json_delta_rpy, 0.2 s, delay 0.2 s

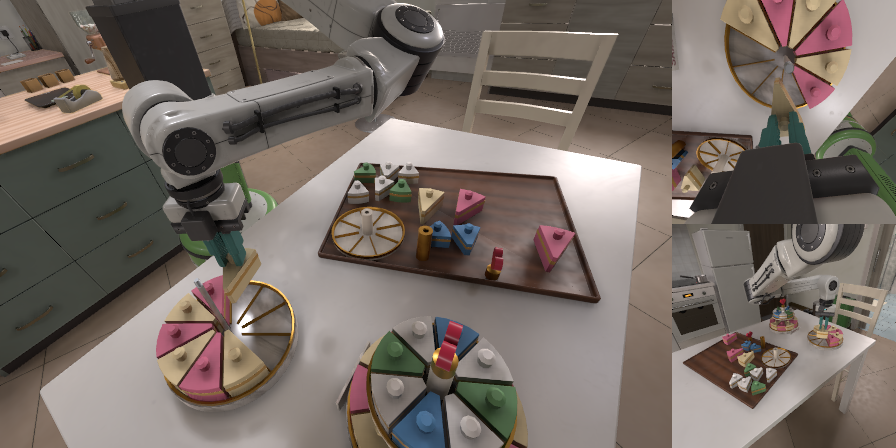R 529 -302 136, 0 1 -100, -82 -58 0, 16. Base. Camera 894 -450 484, -50 56 -66, 80 60 -10

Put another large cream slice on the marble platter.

{"arm": {"position": {"x": -0.4, "y": 0.0, "z": -0.2}, "grip": 0.12}}
